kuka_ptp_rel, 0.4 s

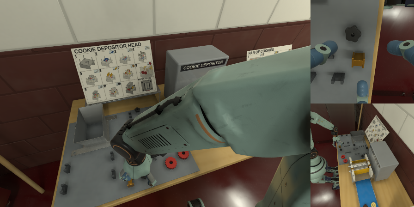R joints -38 0 133 -12 40 -106, 236 189 896, 0 -2 -100, -89 46 -1, 76, tips 0 -46 147, 40 23 147, -40 23 147. Torso joints 184. Base. Camera 56 186 1437, 68 -21 -70, -29 -96 0

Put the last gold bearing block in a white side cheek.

PTP_REL {A1 -6.76, A2 6.81, A3 -1.48, A4 -3.41, A5 -4.16, A6 -8.91}
GRIP(75.7)
